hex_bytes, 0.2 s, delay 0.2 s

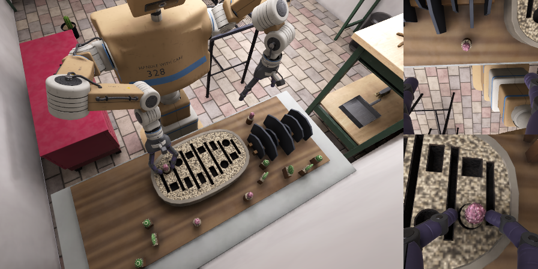R -118 785 260, 20 83 -52, -88 -7 -46, 33, tips 0 -24 146, 0 25 147. L 234 635 524, 0 100 0, -89 0 -46, 126, tips 0 75 146, 0 -74 147. Base. Camera 872, 2 89 46, 100 -3 0

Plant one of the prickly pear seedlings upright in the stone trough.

85E80E77E800800800B86800800800800800800800800800800800800000800800800800800800800800800
